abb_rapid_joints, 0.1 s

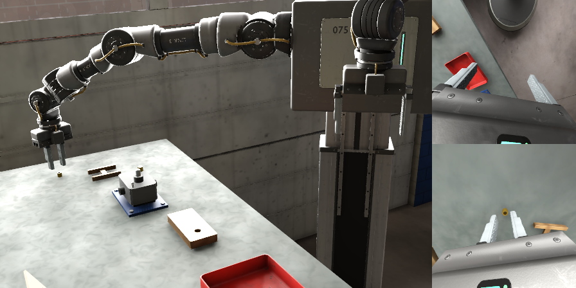R joints -6 91 -80 37 -7 54 26, 74 -908 45, 0 0 -100, -85 52 0, 28. L joints 136 -2 -115 116 -45 31 -150, 387 -2 300, 0 0 -100, 0 100 0, 110. Torso joints 770. Base. Camera 1336 -78 619, -91 -23 -35, -22 97 -4
T_ROB_R: MoveAbsJ [-5.5,91.0,-80.5,36.9,-7.2,53.7,25.9], vmax, fine, tool0;
T_ROB_R: g_MoveTo 28.4;
T_ROB_L: MoveAbsJ [136.5,-2.4,-115.3,115.6,-45.3,30.9,-150.0], vmax, fine, tool0;
T_ROB_L: g_MoveTo 110.0;
Set_torso [770.0];
Set_base [0.0,0.0,0.0];

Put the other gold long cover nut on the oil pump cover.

T_ROB_R: MoveAbsJ [-5.9,90.8,-80.4,36.7,-6.8,53.8,24.0], vmax, fine, tool0;
Set_base [0.0,0.1,0.0];
